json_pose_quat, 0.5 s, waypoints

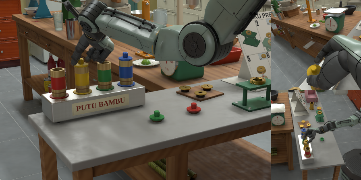R 826 -88 182, 67 7 -74, 6 -100 -4, 25, tips 20 25 149, 19 86 150, 8 52 85, -13 50 75. Camera -219 866 520, 62 -72 -30, -76 -65 -2
{"arm": {"position": [0.826, -0.088, 0.182], "rotation": [0.029, -0.933, -0.020, -0.357], "gripper": 0.025, "thumb": [0.020, 0.025, 0.149], "index": [0.019, 0.086, 0.150], "middle": [0.008, 0.052, 0.085], "ring": [-0.013, 0.050, 0.075]}}

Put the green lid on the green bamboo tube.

{"arm": {"position": [0.812, -0.089, 0.200], "gripper": 0.022, "thumb": [0.019, 0.027, 0.149], "index": [0.019, 0.085, 0.150], "middle": [0.008, 0.052, 0.089], "ring": [-0.013, 0.048, 0.080]}}
